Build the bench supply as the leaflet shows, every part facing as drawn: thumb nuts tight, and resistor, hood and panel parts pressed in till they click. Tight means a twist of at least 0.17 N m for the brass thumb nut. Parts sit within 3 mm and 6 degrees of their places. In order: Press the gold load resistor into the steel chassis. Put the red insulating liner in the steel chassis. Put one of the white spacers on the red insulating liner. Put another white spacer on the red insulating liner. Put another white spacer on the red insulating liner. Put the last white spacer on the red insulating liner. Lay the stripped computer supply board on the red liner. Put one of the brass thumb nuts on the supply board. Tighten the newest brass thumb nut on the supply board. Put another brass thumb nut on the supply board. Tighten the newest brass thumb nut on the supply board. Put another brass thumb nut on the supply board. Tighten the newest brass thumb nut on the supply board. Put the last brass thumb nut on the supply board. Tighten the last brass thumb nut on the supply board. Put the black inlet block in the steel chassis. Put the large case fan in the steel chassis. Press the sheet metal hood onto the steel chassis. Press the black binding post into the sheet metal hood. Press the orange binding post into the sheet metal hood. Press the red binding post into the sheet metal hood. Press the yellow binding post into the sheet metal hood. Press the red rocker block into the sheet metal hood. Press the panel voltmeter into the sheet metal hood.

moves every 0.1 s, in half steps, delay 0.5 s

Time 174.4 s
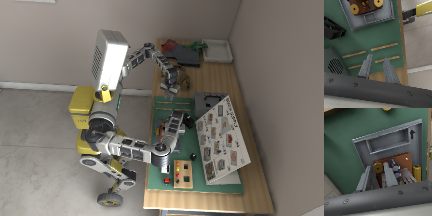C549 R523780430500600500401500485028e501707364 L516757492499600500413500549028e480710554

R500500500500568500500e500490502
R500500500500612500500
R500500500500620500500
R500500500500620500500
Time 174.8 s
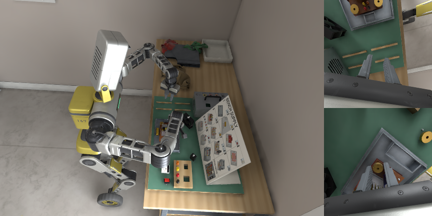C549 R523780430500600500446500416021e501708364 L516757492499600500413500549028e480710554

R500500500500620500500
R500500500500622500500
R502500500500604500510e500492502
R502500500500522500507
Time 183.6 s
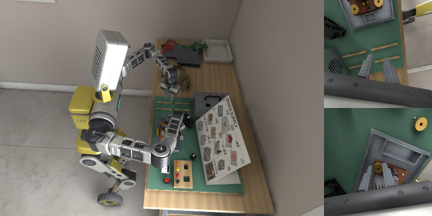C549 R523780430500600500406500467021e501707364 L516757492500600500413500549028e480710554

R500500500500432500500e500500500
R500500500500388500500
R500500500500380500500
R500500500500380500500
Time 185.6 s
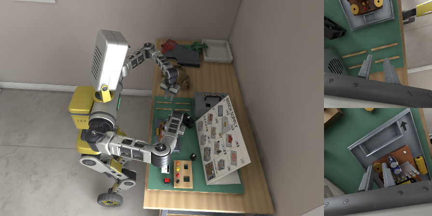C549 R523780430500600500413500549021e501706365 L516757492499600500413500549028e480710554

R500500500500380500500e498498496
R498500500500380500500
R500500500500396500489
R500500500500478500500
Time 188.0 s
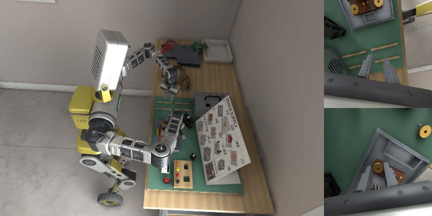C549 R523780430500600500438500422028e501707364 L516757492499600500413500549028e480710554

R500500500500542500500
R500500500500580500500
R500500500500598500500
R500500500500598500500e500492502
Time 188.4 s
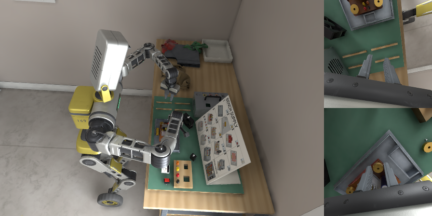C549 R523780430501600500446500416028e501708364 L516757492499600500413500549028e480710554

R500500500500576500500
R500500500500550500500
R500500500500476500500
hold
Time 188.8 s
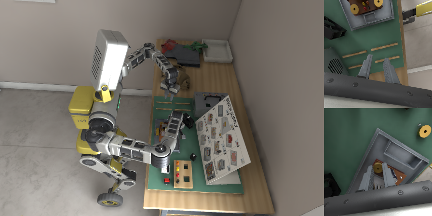C549 R523780430500600500413500451021e501707364 L516757492499600500413500549028e480710554

hold
hold
hold
R500500500500546500500
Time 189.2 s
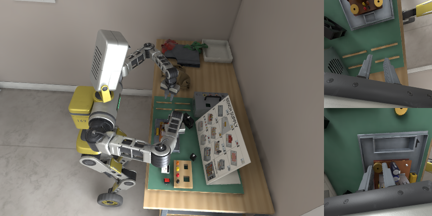C549 R523780430500600500403500475021e501707364 L516757492499600500413500549028e480710554

R500500500500592500500
R500500500500612500500
R500500500500608500500
R500500500500570500500
R502500500500528500500
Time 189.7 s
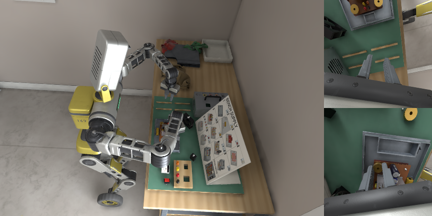C549 R523780430500600500404500472021e501707364 L516757492499600500413500549028e480710554

hold
hold
R500500500500500498510
R500500500500500498506
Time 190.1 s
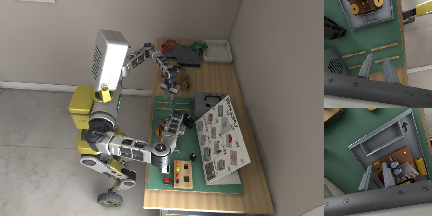C549 R523780430500600500410500544022e501707364 L516757492499600500413500549028e480710554

hold
R500500500
R500498500
R500486500
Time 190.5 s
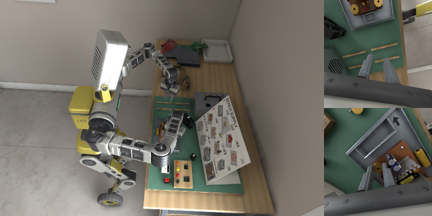C549 R523780430500600500413500549023e501707364 L516757492499600500413500549028e480710554

R500468500e498478502
R500438500e494462497
R498414498
R497400494500490502500
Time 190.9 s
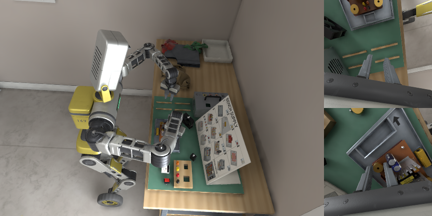C549 R523780430501600500413501549028e501707364 L516757492499600500413500549028e480710554

R491406485500476502503
R486442473500456500500
R482484460500442500500
R480514456500434500500
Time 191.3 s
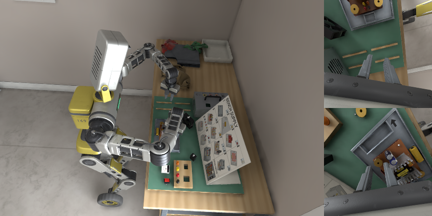C549 R523767430501600500413501549028e499699363 L516757492499600500413500549028e480710554

R480526456500432500504
R480528456498432502500
R480528456498434502500e480514460
R480528456500434500500e477512462
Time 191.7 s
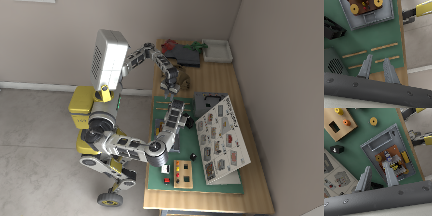C549 R520755425501600500402501521031e496695357 L516757492499600500413500549028e480710554

R480528456500432500503
R478534456500432500500
R480542458500434500500
R481558462500442500500
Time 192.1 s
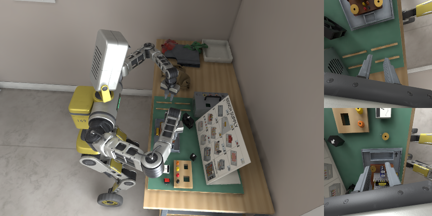C549 R516760415500600500404500471035e492699347 L516758492499600500413500549028e480710554

R485572470498454502500
R492562483500474500500
R499542494500490500500
R500520498
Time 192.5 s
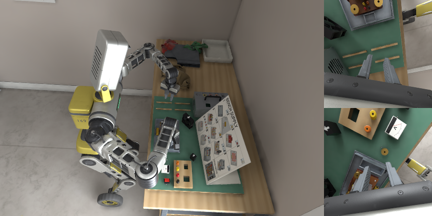C549 R512768406501600500430501429038e486704338 L516757492499600500413500549028e480710554

R500506500
hold
hold
R500510500
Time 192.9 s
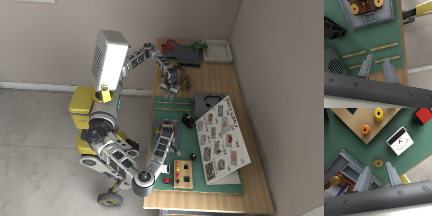C549 R510780401500600500447500415038e484710335 L516757492499600500413500549028e480710554

R500520500
R500524500
R500520500
hold
R500504500500500500462
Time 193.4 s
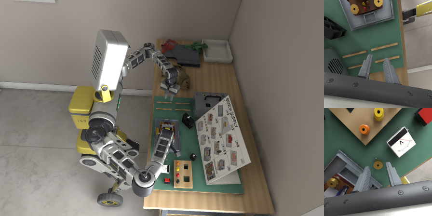C549 R510782401500600500447500415038e485711335 L516757492499600500413500549028e480710554

hold
hold
hold
R500498500
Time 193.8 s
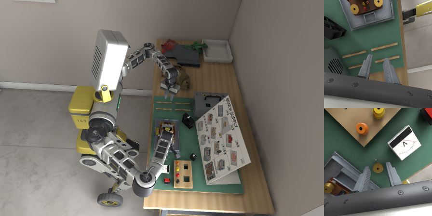C549 R509786401500600500447500415038e485713336 L516757492499600500413500549028e480710554

R500486500
R500468502e500478502
R499442512500508500500
R495424528500520500500
R491426555500538500500
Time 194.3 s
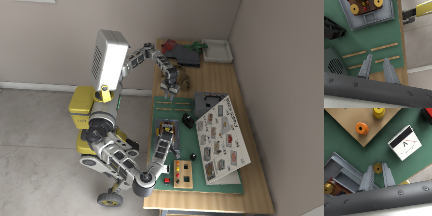C549 R510786401500600500447500415021e485713336 L516757492499600500413500549028e480710554

R489438579500556500500
R487452591500564500500
R487468591500564500500e543470578
R489496577502554500500
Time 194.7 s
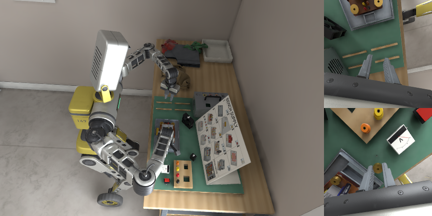C549 R509775404501600500442500419021e486707337 L516757492499600500413500549028e480710554

R490524561502542500500
R495550536502526500500
R499562514500512500500
R500554502
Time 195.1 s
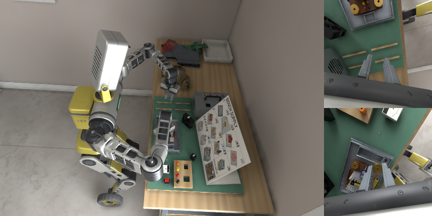C549 R506764422500600499413500451021e495700352 L516757492499600500413500549028e480710554

R500538500
R500520500
hold
hold
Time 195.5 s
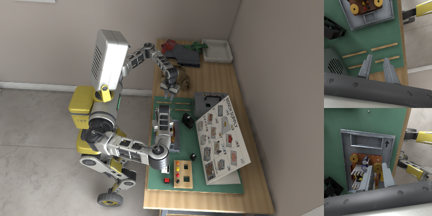C549 R505773431500600500404500471021e499704361 L516757492499600500413499549028e480710554

hold
R500500500
R498504500
R498506500
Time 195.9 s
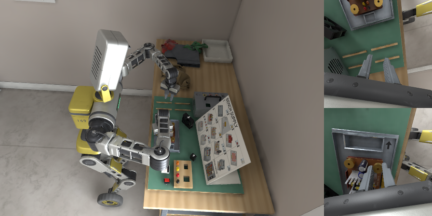C549 R505778431500600500404500471021e500707361 L516757492499600500413500549028e480710554

R500508500
R500508500
R500508500
R500508500
R500508500
R500500500
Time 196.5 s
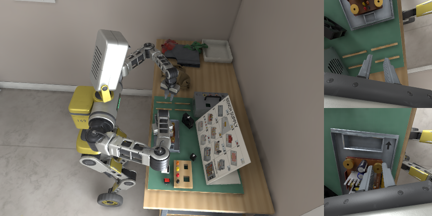C549 R505779431500600500404500471021e500708361 L516757492499600500413500549028e480710554

hold
hold
hold
hold
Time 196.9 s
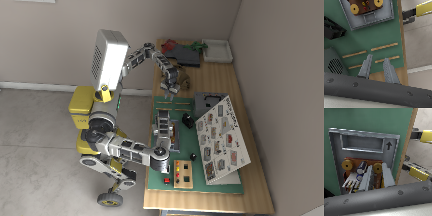C549 R505780431500600500404500471021e500708361 L516757492499600500413500549028e480710554

hold
R500500500500542500505
R500500500500582500500
R500500500502598500500
R500500500502600500500
R500500500500600500500
R500500500500600500500e500496500
R500500500500600500500
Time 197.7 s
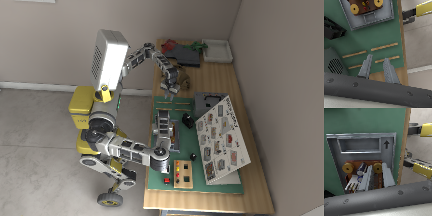C549 R505780431500600500400500500021e500709361 L516757492499600500413500549028e480710554

R498500500500584500510
R498500500500508500507
R500500500500428500500
R500500500500388500500
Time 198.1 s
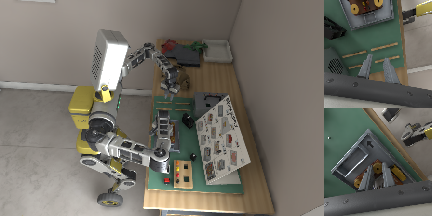C549 R505780431500600500427500568021e500709361 L516757492499600500413500549028e480710554

R500500500500380500500
R500500500500380500500e500492500
R500500500500380500500
R500500500498378500500
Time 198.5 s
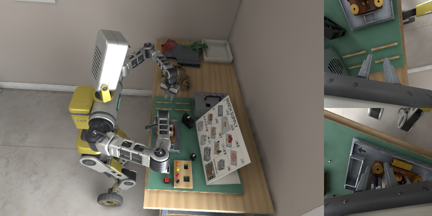C549 R505780431500600500433500574028e500709361 L516757492499600500413500549028e480710554

R500500500498394500489
R502500500500478500500
R500500500502568500500
R500500500502614500500e500498502
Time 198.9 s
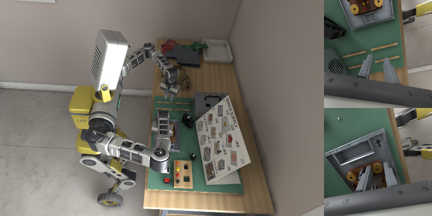C549 R505780431500600500400500495028e500709361 L516757492499600500413500549028e480710554

R500500500500622500494
R500500500500620500500
R500500500500620500500
R500500500500620502500e500498502
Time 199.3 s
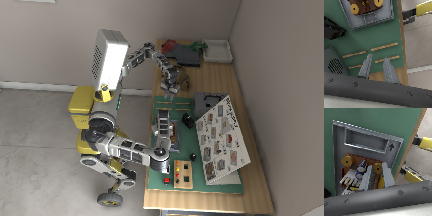C549 R505780431500600500403500476022e500709361 L516757492499600500413500549028e480710554

R500500500502604502510
R500500500500522500506
R500500500500432498500
R500500500500388500500
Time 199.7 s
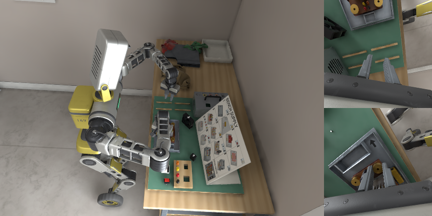C549 R505780431500600500420500561022e500709361 L516758492499600500413499549028e480709554

R500500500500380500500
R500500500500380500500
R500500500500380500500e500490500
R500500500500380498500
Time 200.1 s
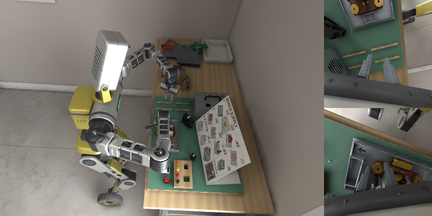C549 R505780431500600500433500574028e500709361 L516757492500600500413500549028e480710554

R500498500500396498489
R500500500500478500500
R500500500500568502500
R500500500500612502500
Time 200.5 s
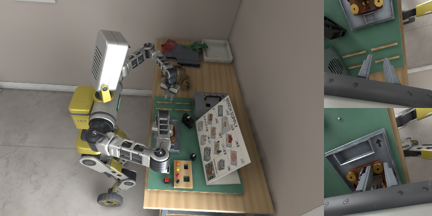C549 R505780431500600500400500495028e500709361 L516757492499600500413500549028e480710554

R500500500500620500494
R500500500500620500500
R500500500500620500500e500496500
R500500500500620500500
